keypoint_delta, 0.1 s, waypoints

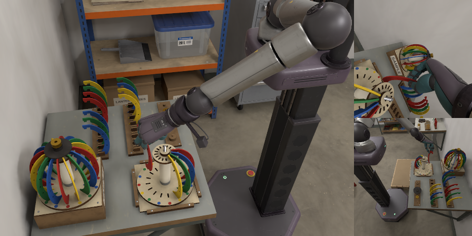R -83 752 710, -30 87 40, -85 -6 -52, 0, tips 14 39 124, 24 53 125, 6 53 125, -10 38 58, -22 40 52. Base. Camera 991, 1 67 74, 100 -1 0

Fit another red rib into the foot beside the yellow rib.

R530525422526501509522501517t502512496i498493497m500496498r500500500l501499501 B500500500
